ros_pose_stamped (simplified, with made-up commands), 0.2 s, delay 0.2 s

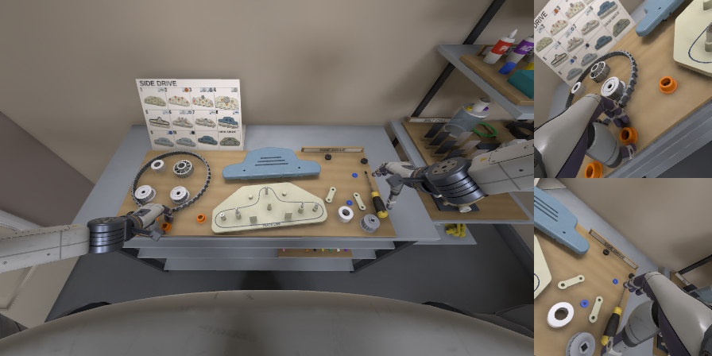R 448 -360 162, 0 0 -100, 100 0 0, 96, tips 15 -12 123, 21 106 124, 4 106 125, -13 107 122, -28 104 102. L 384 352 31, 0 0 -100, -100 9 0, 36, tips 15 -22 124, 24 -72 125, 6 -72 125, -10 -40 66, -21 -39 60. Base. Head 0 54. Camera 123 0 675, 58 0 -81, 0 -100 0
right_pose: {position: {x: 0.4481, y: -0.3598, z: 0.1618}, orientation: {x: 0.707, y: 0.707, z: 0.000, w: 0.000}}
right_gripper: {position: 0.0960}
right_thumb: {thumb_x: 0.0149, thumb_y: -0.0120, thumb_z: 0.1231}
right_index: {index_x: 0.0211, index_y: 0.1057, index_z: 0.1242}
right_middle: {middle_x: 0.0039, middle_y: 0.1063, middle_z: 0.1253}
right_ring: {ring_x: -0.0125, ring_y: 0.1067, ring_z: 0.1216}
right_little: {little_x: -0.0281, little_y: 0.1044, little_z: 0.1022}
left_pose: {position: {x: 0.3843, y: 0.3519, z: 0.0307}, orientation: {x: -0.675, y: 0.738, z: 0.000, w: 0.000}}
left_gripper: {position: 0.0357}
left_thumb: {thumb_x: 0.0152, thumb_y: -0.0217, thumb_z: 0.1241}
left_index: {index_x: 0.0236, index_y: -0.0725, index_z: 0.1255}
left_middle: {middle_x: 0.0060, middle_y: -0.0725, middle_z: 0.1254}
left_ring: {ring_x: -0.0099, ring_y: -0.0403, ring_z: 0.0661}
left_little: {little_x: -0.0214, little_y: -0.0393, little_z: 0.0597}
base: {forward: 0.0000, left: 0.0000, turn_left: 0.000}
head: {pan: -0.001, tilt: 0.951}

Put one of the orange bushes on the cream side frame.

right_pose: {position: {x: 0.4479, y: -0.3598, z: 0.1618}, orientation: {x: 0.707, y: 0.707, z: 0.000, w: 0.000}}
left_pose: {position: {x: 0.3837, y: 0.3518, z: 0.0309}, orientation: {x: -0.675, y: 0.738, z: 0.001, w: 0.000}}
left_gripper: {position: 0.0256}
left_thumb: {thumb_x: 0.0152, thumb_y: -0.0267, thumb_z: 0.1241}
left_index: {index_x: 0.0236, index_y: -0.0675, index_z: 0.1255}
left_middle: {middle_x: 0.0060, middle_y: -0.0675, middle_z: 0.1254}
left_ring: {ring_x: -0.0100, ring_y: -0.0405, ring_z: 0.0653}
left_little: {little_x: -0.0208, little_y: -0.0393, little_z: 0.0590}
base: {forward: 0.0000, left: -0.0001, turn_left: 0.000}
head: {pan: -0.003, tilt: 0.950}
